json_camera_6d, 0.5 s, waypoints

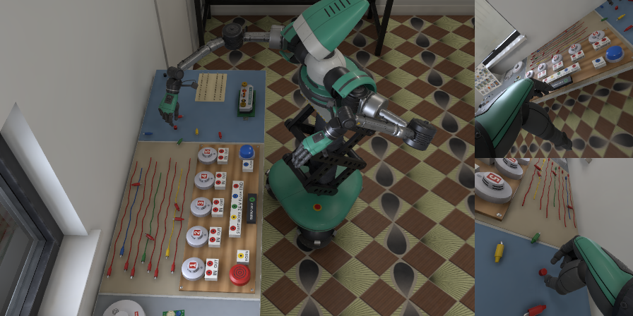R -289 -169 2130, 4 64 77, -38 72 -58, 13, tips 14 27 124, 15 67 126, 7 43 74, -10 40 66, -21 39 60. L 268 -3 1710, 3 64 76, 98 -18 11, 96, tips 15 12 123, 21 -106 124, 4 -106 125, -13 -107 122, -28 -104 102. Base. Camera 1563, -4 -64 -77
{"right": {"position": [-0.289, -0.169, 2.130], "rotation": [0.925, 0.265, -0.272, -0.377, 0.723, -0.579], "gripper": 0.013, "thumb": [0.014, 0.027, 0.124], "index": [0.015, 0.067, 0.126], "middle": [0.007, 0.043, 0.074], "ring": [-0.010, 0.040, 0.066], "little": [-0.021, 0.039, 0.060]}, "left": {"position": [0.268, -0.003, 1.710], "rotation": [-0.204, -0.745, 0.636, 0.978, -0.178, 0.105], "gripper": 0.096, "thumb": [0.015, 0.012, 0.123], "index": [0.021, -0.106, 0.124], "middle": [0.004, -0.106, 0.125], "ring": [-0.013, -0.107, 0.122], "little": [-0.028, -0.104, 0.102]}, "base": [0.000, 0.000, 0.000]}

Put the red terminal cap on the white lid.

{"right": {"position": [-0.287, -0.148, 2.155], "rotation": [0.925, 0.271, -0.265, -0.377, 0.722, -0.579], "gripper": 0.013, "thumb": [0.015, 0.027, 0.124], "index": [0.015, 0.067, 0.126], "middle": [0.007, 0.043, 0.073], "ring": [-0.010, 0.040, 0.066], "little": [-0.021, 0.039, 0.059]}, "left": {"position": [0.268, -0.003, 1.710], "rotation": [-0.204, -0.745, 0.636, 0.978, -0.178, 0.105], "gripper": 0.096, "thumb": [0.015, 0.012, 0.123], "index": [0.021, -0.106, 0.124], "middle": [0.004, -0.106, 0.125], "ring": [-0.013, -0.107, 0.122], "little": [-0.028, -0.104, 0.102]}, "base": [0.000, 0.000, 0.000]}
